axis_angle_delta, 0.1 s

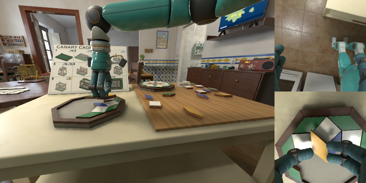R 539 -27 45, 0 1 -100, -93 37 1, 20, tips 0 -20 129, 12 18 131, -12 18 131. L 289 357 268, 0 0 -100, 0 -100 0, 126, tips 0 75 145, 12 -74 147, -12 -74 147. Base. Head -19 16. Camera 182 -30 158, 91 -31 -27, -32 -95 0

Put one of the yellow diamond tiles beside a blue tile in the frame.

right position: 0.2 1.0 -0.4; rotation: 0.35 -0.70 0.62 0.8; gripper: 0.5; thumb: 0.0 0.5 -0.3; index: 0.0 -0.4 -0.2; middle: 0.0 -0.4 -0.2
left position: 0.0 0.0 0.0; rotation: -0.58 -0.81 -0.02 0.1
base: 0.0 0.0 0.0
head: 0.2 0.0
